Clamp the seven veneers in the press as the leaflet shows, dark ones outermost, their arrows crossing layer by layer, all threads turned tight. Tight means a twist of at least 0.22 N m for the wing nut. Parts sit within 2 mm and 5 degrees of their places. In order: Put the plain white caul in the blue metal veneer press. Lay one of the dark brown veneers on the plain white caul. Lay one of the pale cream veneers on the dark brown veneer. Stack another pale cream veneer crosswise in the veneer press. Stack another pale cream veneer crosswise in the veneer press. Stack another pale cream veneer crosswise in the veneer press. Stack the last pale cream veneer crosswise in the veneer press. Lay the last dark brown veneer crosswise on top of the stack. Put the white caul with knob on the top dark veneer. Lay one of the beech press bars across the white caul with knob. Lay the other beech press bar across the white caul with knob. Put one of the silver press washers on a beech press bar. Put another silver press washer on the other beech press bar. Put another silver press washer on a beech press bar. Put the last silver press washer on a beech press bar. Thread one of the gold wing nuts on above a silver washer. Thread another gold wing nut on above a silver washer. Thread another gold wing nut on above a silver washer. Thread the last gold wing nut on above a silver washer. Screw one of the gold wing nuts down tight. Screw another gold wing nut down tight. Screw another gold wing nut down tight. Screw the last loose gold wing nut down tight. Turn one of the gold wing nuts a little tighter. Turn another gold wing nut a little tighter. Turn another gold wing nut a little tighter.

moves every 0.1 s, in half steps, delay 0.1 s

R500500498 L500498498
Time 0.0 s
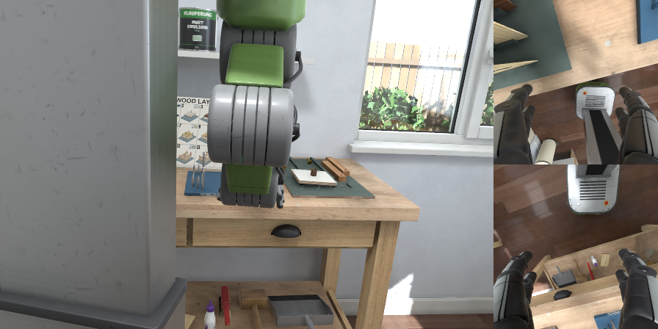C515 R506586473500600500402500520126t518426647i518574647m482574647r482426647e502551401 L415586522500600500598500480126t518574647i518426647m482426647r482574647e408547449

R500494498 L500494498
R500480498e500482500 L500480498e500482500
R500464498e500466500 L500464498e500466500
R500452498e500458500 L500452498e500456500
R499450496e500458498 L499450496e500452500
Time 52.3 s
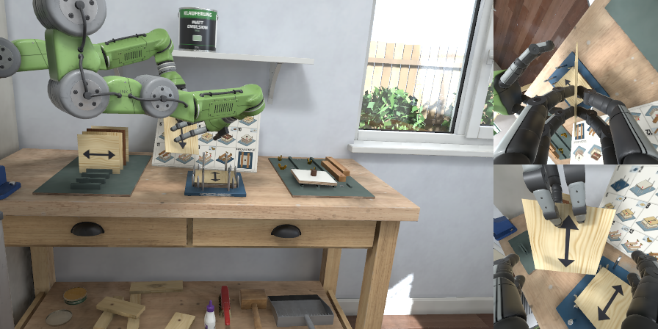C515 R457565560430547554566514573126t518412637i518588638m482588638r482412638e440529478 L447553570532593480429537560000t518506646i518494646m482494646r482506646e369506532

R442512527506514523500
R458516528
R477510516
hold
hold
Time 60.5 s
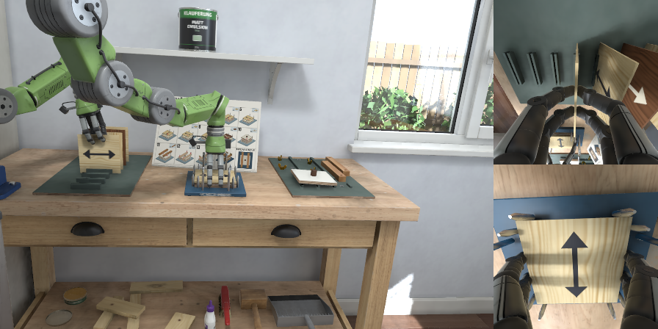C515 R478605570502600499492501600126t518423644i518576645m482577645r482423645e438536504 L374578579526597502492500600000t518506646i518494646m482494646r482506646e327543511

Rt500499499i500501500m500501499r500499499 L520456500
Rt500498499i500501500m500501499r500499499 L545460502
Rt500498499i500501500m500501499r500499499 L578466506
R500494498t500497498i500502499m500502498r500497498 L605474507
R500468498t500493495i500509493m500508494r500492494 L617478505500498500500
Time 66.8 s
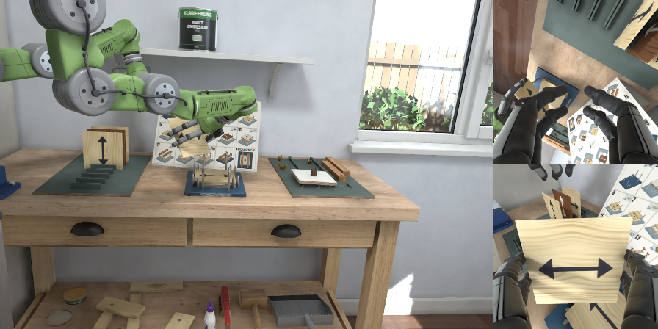C515 R457571568433562541554503584126t518423644i518576644m482576645r482423644e443527486 L411551588528596490455522586024t518520647i518480646m482480646r482520646e352513534

R557526510485452426500 L380558513521534502500
R550532507485450426500 L380556511520534500500
R544540506485452426500 L382556511518534501500
R540556505485456430500 L400548510516528501500
R533572504487460437500e461562521 L424536508513522502500e478522492
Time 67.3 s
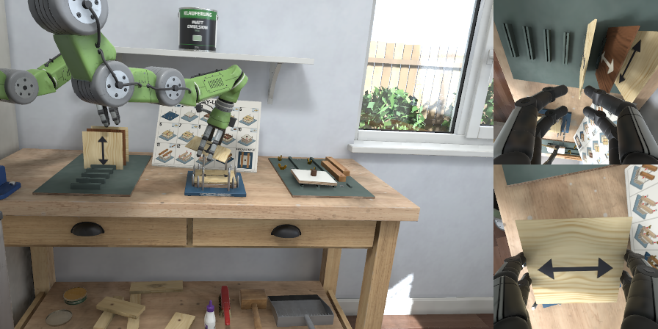C515 R473582570478597507508495600126t518423644i518576644m482576645r482423644e444523501 L379566592526596500484504599024t518520647i518480646m482480646r482520646e335532526

R521574502493474459500e475540509 L460520503e483520495
R508562499497490482500 L488506500
R502534498501498494500
hold
hold
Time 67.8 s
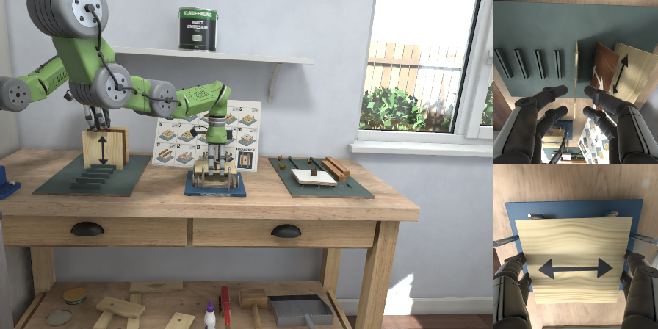C515 R478597571501600500491500600126t518423644i518576644m482576645r482423644e438532503 L372570593526597502491500600024t518520647i518480646m482480646r482520646e330537524

hold
hold
hold
hold
hold
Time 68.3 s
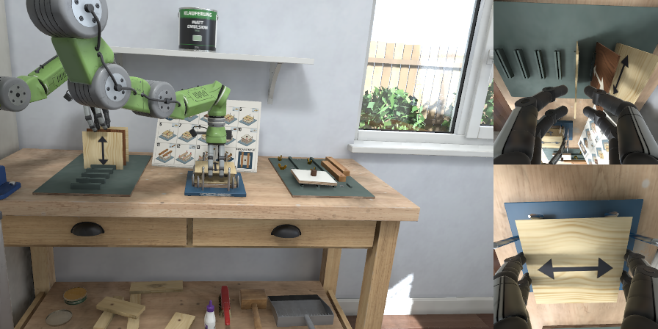C515 R478597571501600500491500600126t518423644i518576644m482576645r482423644e438532503 L372570593526597502491500600024t518520647i518480646m482480646r482520646e330537524

R499498496 L501498496
R499498496
hold
hold
R500502498 L500518498t500495500i500505500m500505500r500496500
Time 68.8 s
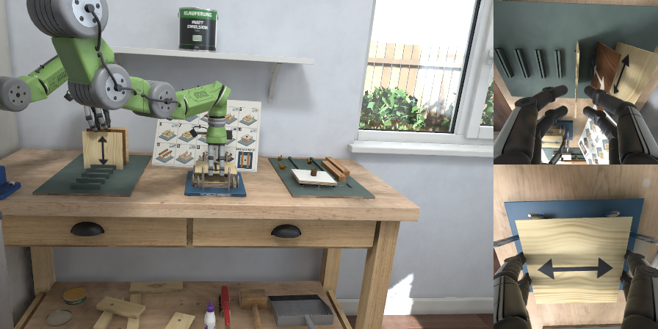C515 R478597570501600500491500600126t518423644i518576644m482576645r482423644e438532503 L372570593525597502491500600024t518520647i518480646m482480646r482520646e330537524

R499504496 L502536498502502500500
R499506496 L502540498t500495500i500505500r500496500
R498508498 L500534498t500495500i500505500m500505500r500496500
R498508498 L500520498t500495500i500505500m500505500r500496500
R497510496 L498506498t500495500i500505500m500505500r500496500
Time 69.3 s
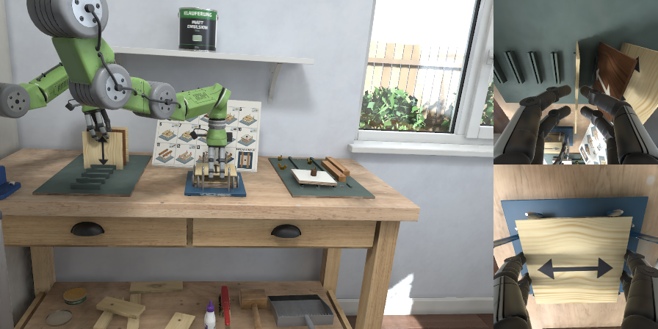C515 R478599570501600500491500600126t518423644i518576644m482576645r482423644e438533503 L373579593525597502492500600009t518512647i518487647m482487647r482515646e330541522

R497510496m500491503r500513504 Lt500495500i500505500m500505500r500496500
R498512498 Lt500495500i500505500m500505500r500496500
R500512498 Lt500495500i500505500m500505500r500496500
R500512498t500505502 Lt500500499i500501500m500502500r500495500
R498510498 Lt500501499m500500499r500495500
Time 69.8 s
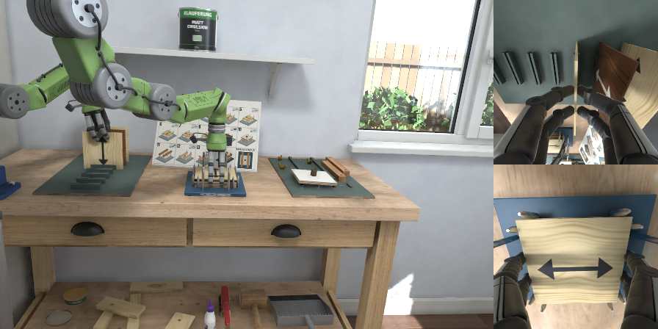C515 R478603570501600500491500600126t518423644i518576644m482576644r482423644e438534503 L373579593526597503492499600000t518508647i518491647m482491647r482509647e330542522

R498510498 Li500500499m500500499r500495500
R499506496 Lt500486494i500519491m500519491r500484492
R499502496t500504502 Lt500474486i500535477m500535478r500468478
Rm500490504e501512506 Lt500467478i500545464m500545465r500458465
Re501512506 L500498498r500459466
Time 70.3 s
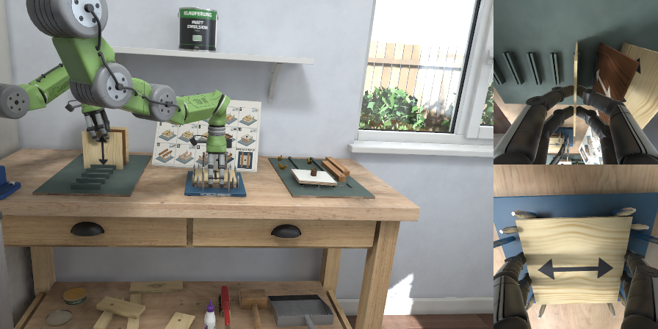C515 R478604570501600501491500600126t518423644i518576644m482576644r482423644e438535503 L373579593526597503492500600000t518505646i518493646m482493646r482505646e330542522

Lt500470479i500544465r500460467
Lm500543466
Rt500503501i500493503m500493503r500509504 L500494498
Rt500501500i500498501m500498501r500503501 L500476498
Rt500499500i500501500m500501500r500499500 L504456497
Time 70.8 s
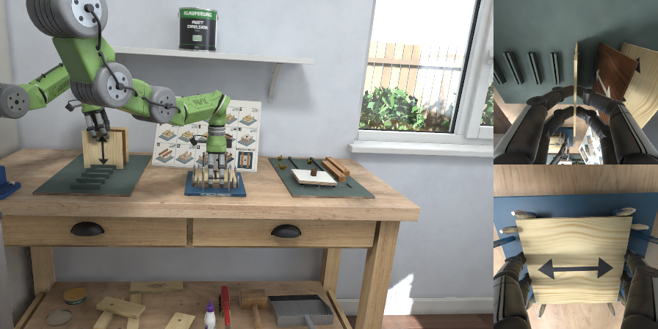C515 R478604570501600501491500600126t518423644i518577644m482577644r482423644e438535503 L373578593526597502492500600000t518505646i518493646m482493646r482505646e330541522

Rt500499499i500501500m500501500r500499500 L521450490500498498500
Rt500498499i500501500m500501500r500498500 L546454484498498498500
Rt500498499i500502500m500502500r500498500 L577462474494492501500
R500494498t500495497i500506497m500506497r500495497 L600468470488482500500
R500468498t500490494i500509494m500509494r500491494 L612474468482470499500
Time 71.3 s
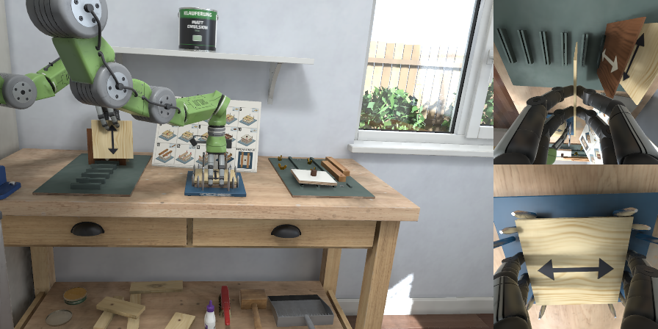C515 R478604570501600500491500600126t518419642i518581643m482581643r482419643e438535503 L389566588526597500484504599000t519505645i518493646m482494646r482505646e338532525

R498436498500502502500i500508494m500508494r500492494 L614474467478462500500
R497410496502506510500t500496498i500505496m500505496r500495496e511470504 L614476465476458500500
R494400491504514520500i500502498m500502498 L612476466473456499500
R489410484507530541500e517466503 L612476468473456499500e563452523
R481430475511542559500 L610476468473456499500
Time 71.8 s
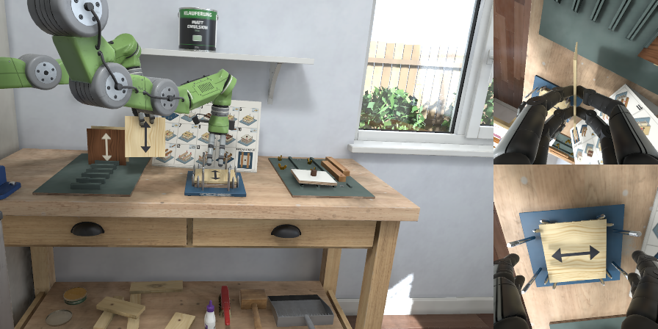C515 R476583569486599505504496600126t518412638i518588638m482588638r482411637e442529501 L421560579527595487448526582000t519505645i518493646m482494646r482505646e355518530

R477442474514546569500r500501500 L608476466475458498500
R466450472515546570500 L599474466481464497500
R456456471515548570500m500499500 L575476466487476498500
R450460470515548570500 L548478471493488497500
R444462471515546570500i500499500 L519486482
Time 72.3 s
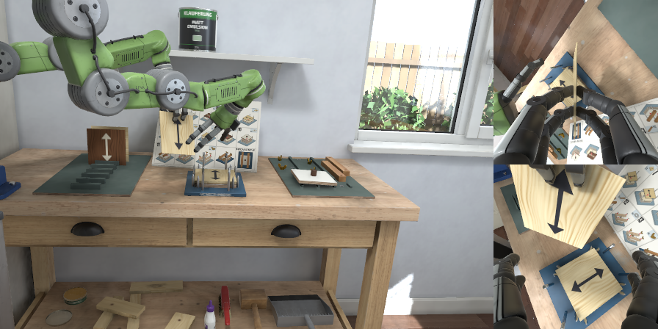C515 R468571563442575531546498589126t518412638i518588637m482588638r482413638e448524491 L445555571531593480429537560000t519505645i518493646m482494646r482505646e367507532

R441466476514544567500
R436482495512536555500
R435500514509526539500
R445510524504512522500
R458516526
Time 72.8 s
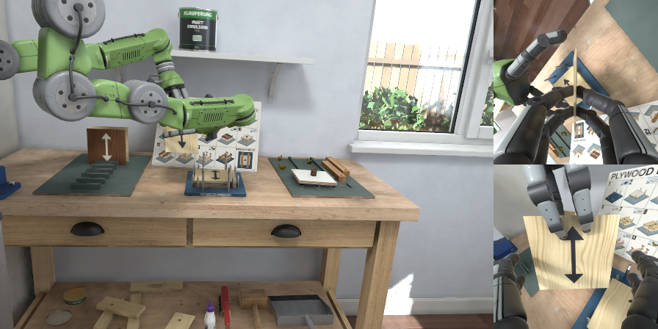C515 R451565562430540559569518570126t518412638i518587637m482587638r482412637e438531476 L446554570532592480429538559000t519505645i518493646m482494646r482505646e369506532

R477510516
Lt500469478r500460468
hold
hold
hold
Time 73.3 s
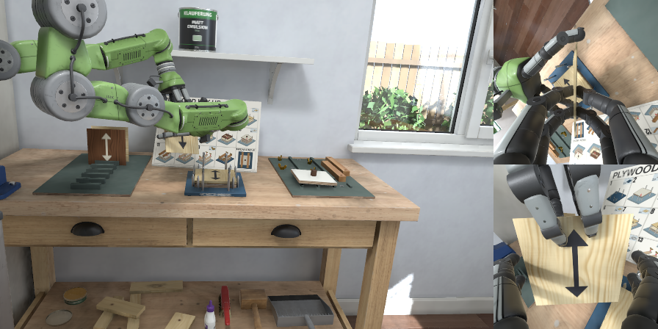C515 R448567566429538559569520570126t518412638i518587637m482587638r482412637e435533476 L446554570532592480429538559000t519505645i518493646m482494646r482506646e369506531

hold
hold
hold
R496498501
L493498497
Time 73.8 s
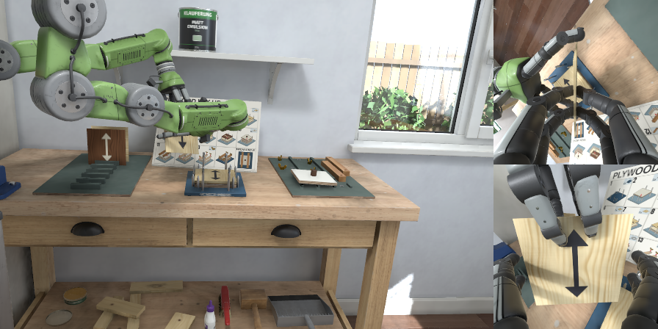C515 R448567566429538559569520570126t518412638i518587637m482587638r482412637e435533477 L446554570532592480429538559000t519505645i518493646m482494646r482506646e369506531

hold
hold
L498496498
hold
R498498498502500502500t500507505i500497503m500496503r500503503
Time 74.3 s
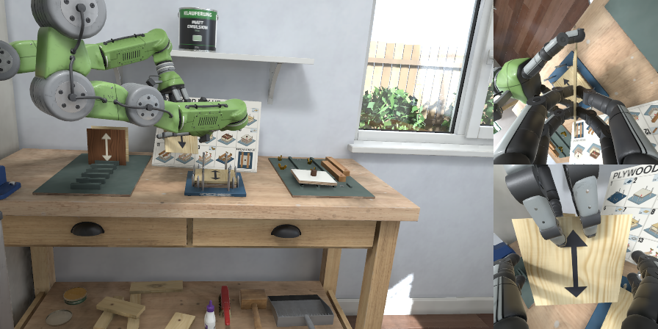C515 R447567566429538559569519570126t518412638i518587637m482587638r482412637e435533477 L446554570533592480429538559000t519505645i518493646m482494646r482506646e368506531

R496496499502498502500t500513508i500491507m500491507r500509507
R495494497502498502500t500513508i500490507m500490507r500510507
Rt500510505i500488507m500489507r500513507
Rt500499499i500498501m500498501r500503501 Lr500461469
Rt500502499i500495501m500494501r500505501
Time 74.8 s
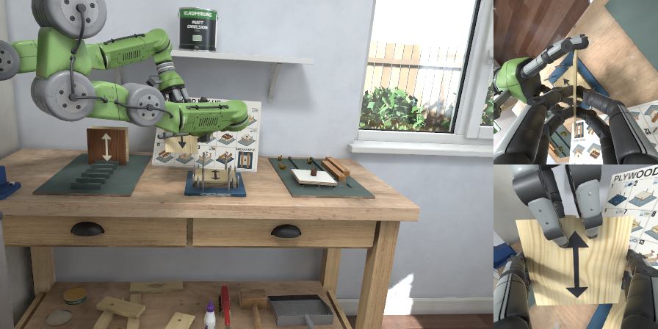C515 R447567566428536559568519571126t518423645i518579644m482580644r482422645e436533477 L446554570532592480429538560000t519505645i518493646m482494646r482506646e369506531

Rt500506501i500489503m500489503r500510503
Rt500507502
hold
Rr500510503
Rt500506502i500492503
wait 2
L496498499t500483490i500526485m500525486r500478487
L496496499t500501500i500501500m500501500r500499500
Li500499500m500499500r500501500
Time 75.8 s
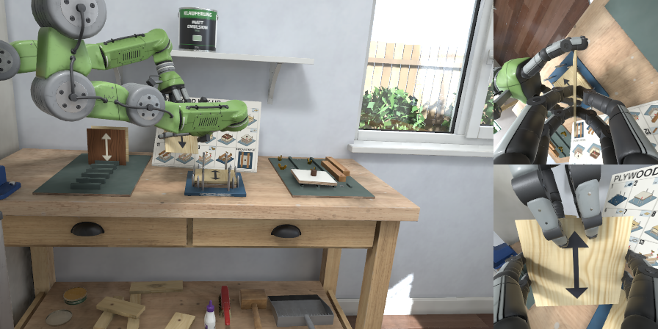C515 R447567566428536559568519571126t518424644i518577644m482578644r482424644e436533477 L446554570533592480429538559000t519505646i518493646m482493646r482506646e368506531

L496494499t500501500i500499500m500499500r500501500
L493480505t500501499i500499499m500499499r500501499
L490462514t500502499i500498499m500498499r500501499
L483452519502500500500t500509500i500492500m500491500r500509500
L474454523504502497500t500514501i500487500m500487500r500513500
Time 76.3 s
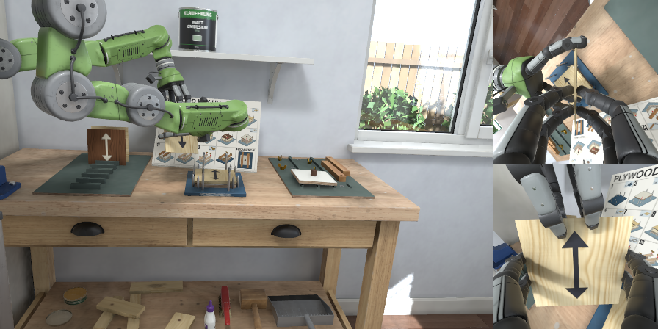C515 R447567566428536559568519571126t518424644i518577644m482578644r482424644e436533477 L445548573533592480429538560004t519509645i518489646m482490646r482509646e368502533

L445470532511508492500t500511501i500490500
R500498500499498496500 L412488540518514487500m500494500
R515502503496486480500 L389504538521518482500i500498500
R532508508493474463500t500507503i500492503r500509504 L377512530523520482500
R549514512488462445500 L376522520523522482500
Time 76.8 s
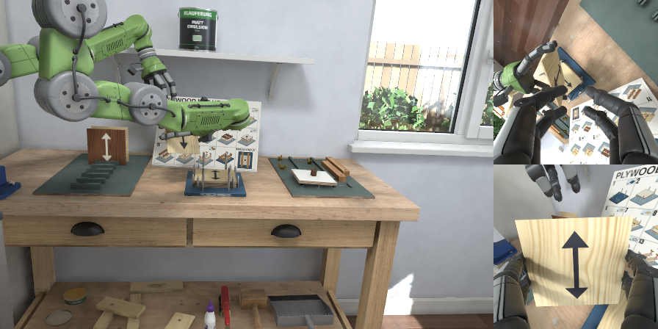C515 R450568566428544553564514576126t518424644i518577644m482578644r482424644e440530482 L425544583542590490441536572027t519521646i518478646m482479646r482522646e350514531

R559520514486456431500 L376530510523522484500
R563524513485452428500 L377532506523520484500
R559528510485452426500 L375530504523520482500
R552532509486452425500 L373530505523522482500
R546542508486452425500 L373532505523522482500
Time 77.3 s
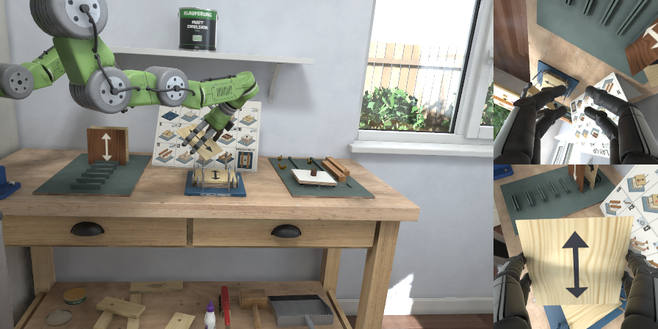C515 R466575569450584521532496595126t518424645i518578644m482578644r482424644e447523497 L395550586555584500459526587027t519521646i518478646m482479646r482522646e332529521

R542560507487456429500 L373534505523520482500
R535574504489462439500 L375534506523520482500
R521574502493476461500 L378534512523522482500
R508562499497490482500 L384536521521520482500
R502536498 L410538551520516484500
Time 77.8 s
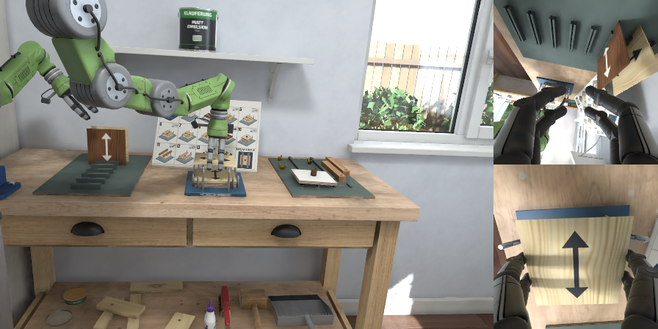C515 R477592570497600501493499600126t518424645i518578644m482578644r482424644e439532503 L361558588569572506481510598027t519521646i518478646m482479646r482522646e315540511

L442538582516514489500
R498502498502502498500 L482532601509508494500
L513526603
L524518587
L521510561
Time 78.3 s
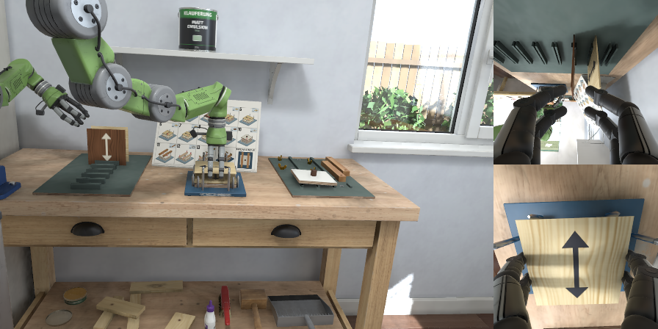C515 R478597570500600501492499600126t518424645i518578644m482578644r482424644e438535503 L350568612577564505493501600027t519521646i518478646m482479646r482522646e309537534

L513504528
L505498505
hold
L502498498502498500500
hold
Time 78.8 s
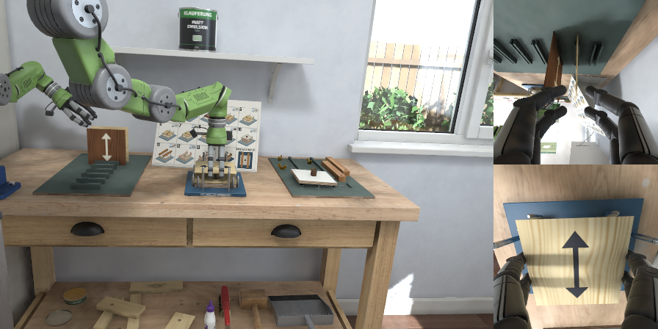C515 R478597570500600501492499600126t518424645i518578644m482578644r482424644e438535503 L352569618576564506491500600027t519521646i518478646m482479646r482522646e310536537

hold
L500498498
hold
R499496496 L501496496
R501496496t500508503i500493503m500492503 L501496494
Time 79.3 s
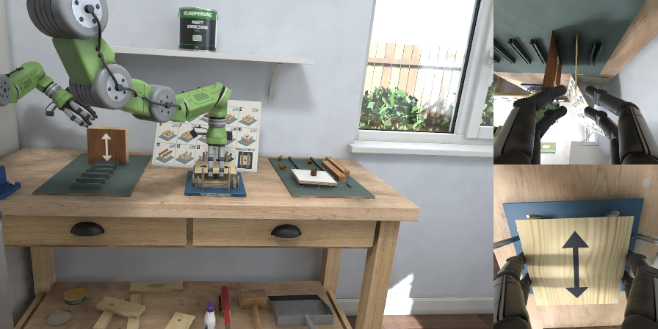C515 R478597570500600501492499600126t518424645i518578644m482578644r482424644e438535503 L352569619576564507491500600027t519521646i518478646m482479646r482522646e310536537

hold
hold
hold
R500502498 L516522499t500496500i500504500m500504500r500496500
R500504498 L531544501
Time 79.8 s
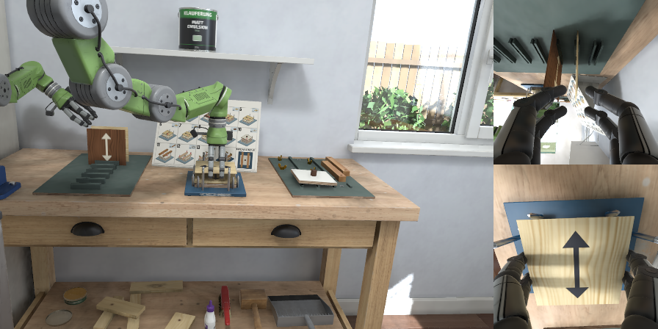C515 R478598570500600501492499600126t518425645i518579643m482579643r482424645e438535503 L354571618576564507491500600026t519521646i518479646m482479646r482521646e311537537

R500504498 L535550500t500496500i500504500
R500506498500500498500 L529542501t500496500i500504500m500504500r500496500
R499508496 L516524499t500496500i500504500m500504500
R499508496 Lt500496500i500504500r500496500
R499510496 L499496496t500496500i500505500m500504500r500496500
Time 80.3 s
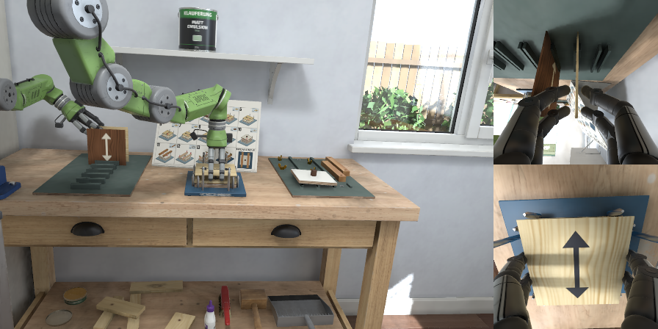C515 R478600570501600500492500600126t518425645i518579643m482579643r482424645e438535503 L360580619576564507491500600013t519514646i518485646m482485646r482516646e313539537

R499510496 Lt500496500i500505500m500504500
R500510498 L499498496500502500500t500496500i500505500r500496500
R498510498i500491503m500490503r500507502 Lt500496500i500505500m500504500r500496500
R498512498 Lt500496500i500505500m500504500
R500512498 Lt500496500i500505500m500504500r500496500
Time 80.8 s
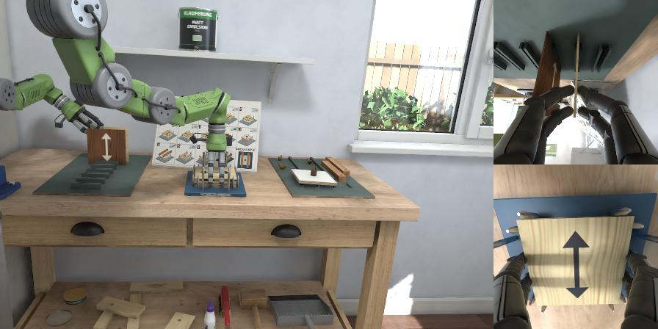C515 R478603570501600500492500600126t518425645i518578643m482578643r482424645e438536503 L360580619576564506492500600002t519509646i518491647m482490646r482511646e313539537

R500506498 Lt500501500i500500499m500504501r500496501
Li500499499m500499500
Lt500498499i500503499m500501499r500499500
Lt500485493i500521490m500519490r500482490
Lt500474485i500536477m500535477r500467477
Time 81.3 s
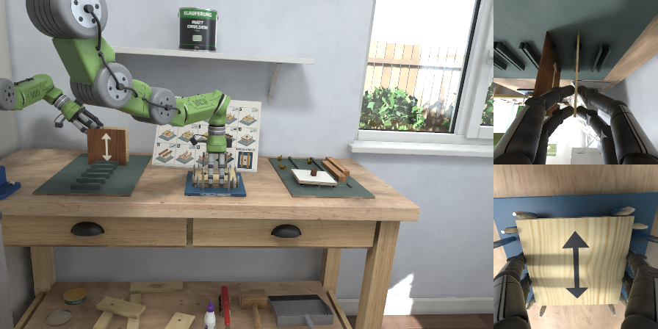C515 R478604570501600500492500600126t518424645i518578643m482578643r482424644e438536503 L360580619576564506492500600000t519507646i518493646m482492646r482507646e313539537

Lt500467478i500544465m500543466r500458466
L500498500m500541467r500459467
Lm500541468
Lr500460468
L502498498
hold
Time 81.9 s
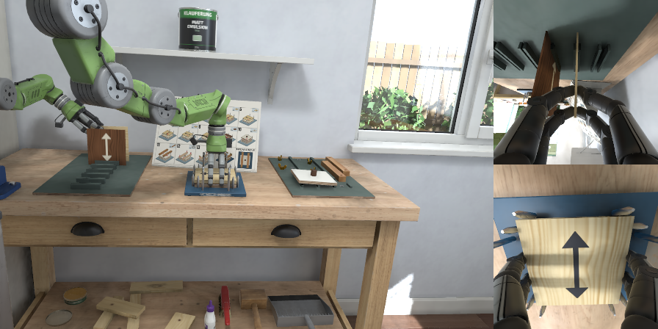C515 R478604570501600500492500600126t518424645i518578643m482578643r482424644e438536503 L360580619576564506492500600000t519506646i518494646m482494645r482506645e313539538

hold
Rt500504501i500497501m500496502r500504501 L485482497
Rt500501500i500500501m500500501r500500501 L471462495
Rt500499499i500501499m500501500r500499500 L462450495
Rt500498499i500501499m500501500r500499500 L458442493500500500500
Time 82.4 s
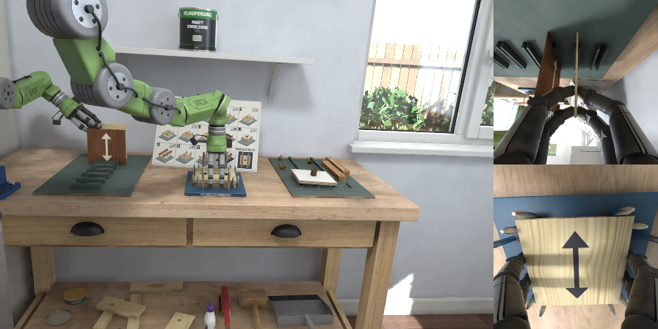C515 R478604570501600500492500600126t518423644i518579643m482579643r482423644e438536503 L357576619576564506492500600000t519506646i518494646m482494645r482506645e312538537

Rt500498499i500502498m500501500r500498500e501496504 L450424493e479480508
R499496496t500497499i500503498m500502500r500498500 L448404493
R499482496t500492495i500511493m500509495r500490494 L459386495
R500466498t500491495i500513493m500510494r500490493 L476382490
R500452498i500510494m500507495r500493494 L493402461501498492500
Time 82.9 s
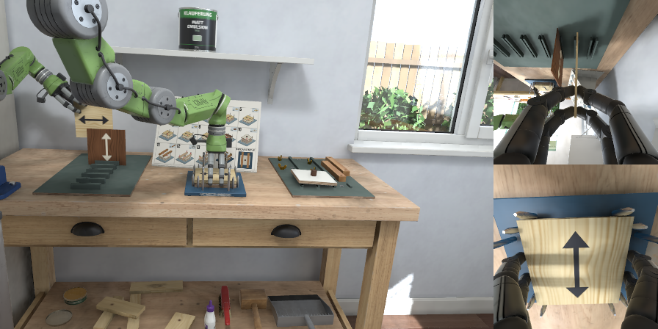C515 R478603570501600500492500600126t518419642i518583640m482583642r482419643e438536503 L344554618576564507491500600000t519506646i518494646m482494645r482506645e307531538

R499444496t500497498i500504498m500502498r500497498 L505432428501496484500
R499438494501504506500i500499501 L521468401500494478500
R499434492502508514500i500497502m500499500e518472507 L538496385498490476500e507528448
R496440489505516526500i500496503r500501500 L566508395493486481500
R496450487507526537500 L592508412490480488500
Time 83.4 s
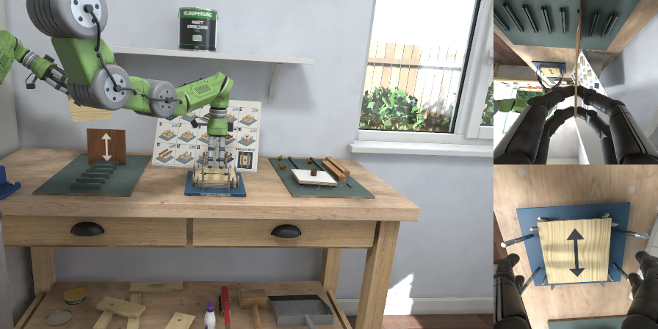C515 R477586569495600502497497600126t518412637i518591636m482588638r482411638e441529502 L350539596584552513483502599000t519506646i518494646m482494645r482506645e309538514

R493460483507528541500 L610506433483478495500t500469478i500543464m500540469r500460469
R489466484510528543500 L619504452478478502500
R481470485510530543500 L621504460477478506500
R477472484508530543500 L621502462479476506500
R472474481508528543500 L619500462479476506500
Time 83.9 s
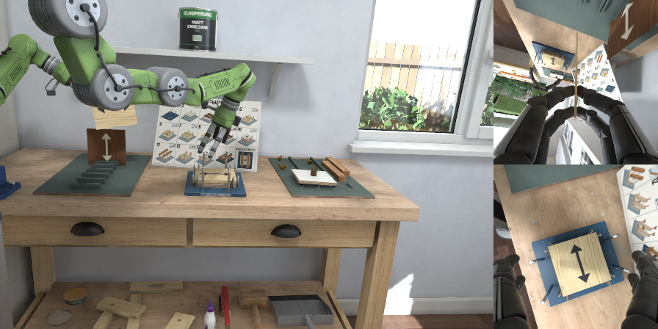C515 R474576566463592515523494597126t518412637i518588638m482588637r482412638e447523498 L378541582581555522464516592000t519506646i518494646m482494645r482506645e317543501

R470474481510528543500 L619500460477476506500
R470476481510530543500 L619500460477474508500
R470478481508530543500e498512464 L621500462479474508500
R468480481508528543500e491522463 L623500461479476506500e565480521
R469480483510528543500e485530460 L619504462479476506500e573482521
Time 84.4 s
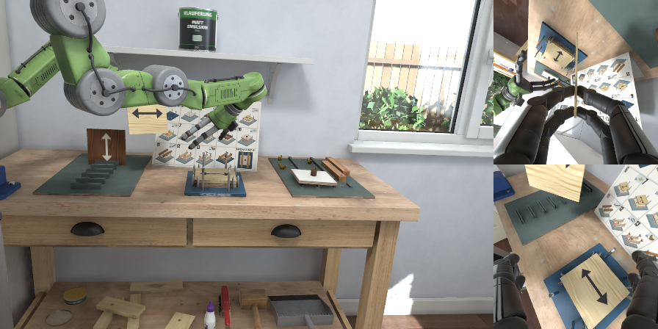C515 R465568562437568537552502585126t518412637i518588638m482588637r482412638e447524486 L414541572569567528440532574000t519506646i518494646m482494645r482506645e332538503

R465482484510528543500e476534458 L609522462483480505500
R461484489509528541500 L593540461487484504500
R455492498508522533500 L561548467492490501500
R453500509507516525500 L532546476
R457508518 L512530486i500544464r500461470
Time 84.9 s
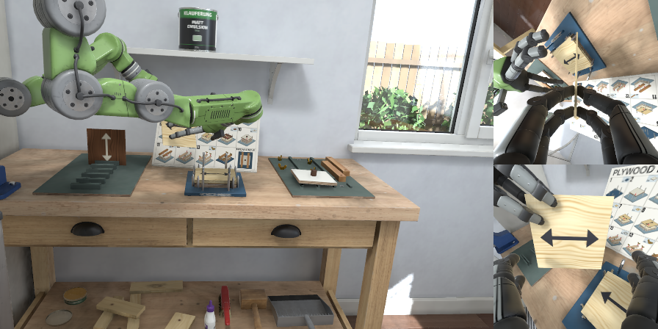C515 R455564560429541557568517572126t518412637i518588638m482588637r482412638e438532476 L439550563562573528429537560000t519506646i518494646m482494645r482506645e343537504

R465512521501502506500
R473512519
R480510516
R487504506
hold
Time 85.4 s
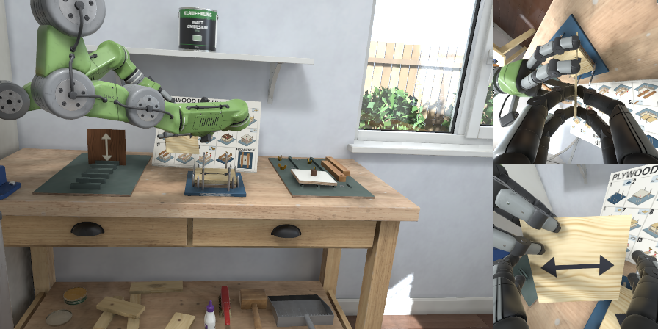C515 R448567565429537559568520570126t518412637i518588638m482588637r482412638e436534477 L440553563562573528429538560000t519506646i518494646m482494645r482506645e343538503

hold
R498498498 L496498499
hold
hold
hold
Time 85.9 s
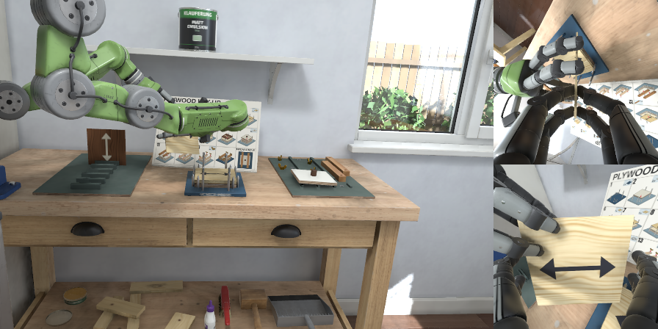C515 R448567565429537559569520570126t518412637i518588638m482588637r482412638e436534477 L440553562562573528429538560000t519506646i518494646m482494645r482506645e343538503

hold
R496498499 L495498497
L493498497
Li500544463r500461471
hold
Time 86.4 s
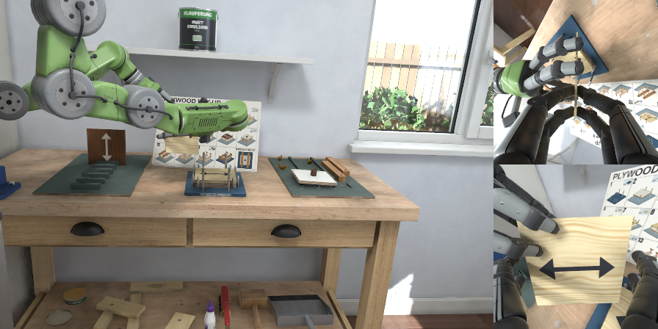C515 R448567565429537559569520570126t518412637i518588638m482588637r482412638e435534477 L439553562562573528429538560000t519506646i518494646m482494645r482506645e343538503

hold
R498498500502498500500t500505504i500493505m500495504r500504504
R498498502t500511507i500487508m500490507r500510507
R498498502t500512508i500486508m500489508r500512508
Rt500511506i500493504m500488506r500513506
R496498499t500505502i500499500m500494503r500506503
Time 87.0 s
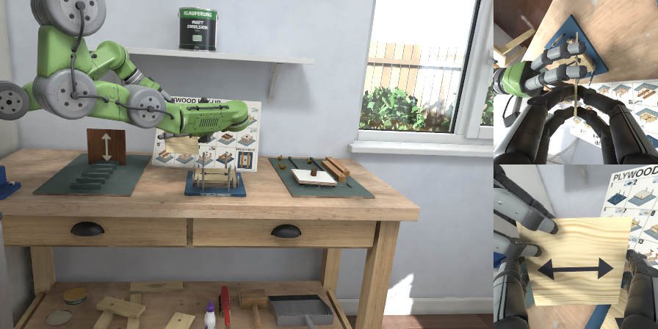C515 R448567566428537559568519571126t518422644i518578645m482579644r482421644e436534477 L439553563562573528429537560000t519506646i518494646m482494645r482506645e343538503

Rt500498499i500496502r500503502
Rt500501500i500488505m500490504r500508504
Rt500506502i500482506m500484506r500515505
Rt500509503m500484506r500518506
Rm500486505
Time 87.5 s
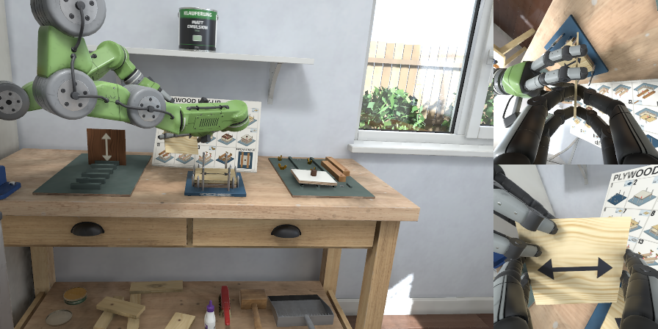C515 R448567566428537559568519571126t518422644i518576645m482576646r482422644e436534477 L439553563562573528429537560000t519506646i518494646m482494645r482506645e343538503

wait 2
Lt500483490i500526484m500523487r500478488
L498496500t500499500i500501500m500501500r500499500
Lt500501500i500499500m500499500r500501500
L498494500t500501500i500499500m500499500r500501500
L495478507t500501499i500499499m500499499r500501499
L491460516t500502499i500498499m500498499r500502499
